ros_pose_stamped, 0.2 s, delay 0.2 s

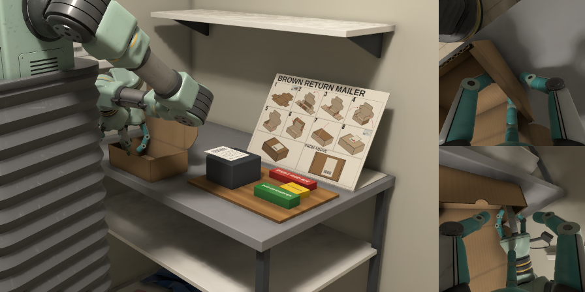R 475 85 126, 64 36 -68, 14 81 56, 91, tips 0 -50 147, 42 24 147, -54 31 145. L 575 124 38, 0 4 -100, 28 96 4, 34, tips 0 25 147, 22 -13 147, -22 -12 146. Base. Camera -701 -956 592, 82 48 -31, 51 -86 1
right_pose: {position: {x: 0.4751, y: 0.0852, z: 0.1261}, orientation: {x: 0.166, y: 0.901, z: 0.256, w: 0.307}}
right_gripper: {position: 0.0913}
right_thumb: {thumb_x: 0.0000, thumb_y: -0.0502, thumb_z: 0.1466}
right_index: {index_x: 0.0421, index_y: 0.0243, index_z: 0.1466}
right_middle: {middle_x: -0.0539, middle_y: 0.0308, middle_z: 0.1446}
left_pose: {position: {x: 0.5751, y: 0.1236, z: 0.0378}, orientation: {x: -0.143, y: -0.990, z: -0.019, w: 0.000}}
left_gripper: {position: 0.0337}
left_thumb: {thumb_x: 0.0000, thumb_y: 0.0246, thumb_z: 0.1466}
left_index: {index_x: 0.0216, index_y: -0.0127, index_z: 0.1467}
left_middle: {middle_x: -0.0216, middle_y: -0.0124, middle_z: 0.1464}
base: {forward: 0.0000, left: 0.0000, turn_left: 0.000}

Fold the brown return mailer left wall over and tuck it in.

right_pose: {position: {x: 0.4580, y: -0.0035, z: 0.1518}, orientation: {x: 0.131, y: 0.967, z: 0.128, w: 0.175}}
right_gripper: {position: 0.0814}
right_thumb: {thumb_x: 0.0000, thumb_y: -0.0486, thumb_z: 0.1470}
right_index: {index_x: 0.0422, index_y: 0.0242, index_z: 0.1464}
right_middle: {middle_x: -0.0429, middle_y: 0.0246, middle_z: 0.1467}
left_pose: {position: {x: 0.5758, y: 0.1236, z: 0.0895}, orientation: {x: -0.146, y: -0.989, z: -0.018, w: -0.003}}
left_gripper: {position: 0.0340}
left_thumb: {thumb_x: 0.0000, thumb_y: 0.0247, thumb_z: 0.1466}
left_index: {index_x: 0.0217, index_y: -0.0129, index_z: 0.1466}
left_middle: {middle_x: -0.0217, middle_y: -0.0127, middle_z: 0.1466}
base: {forward: 0.0000, left: 0.0002, turn_left: 0.000}
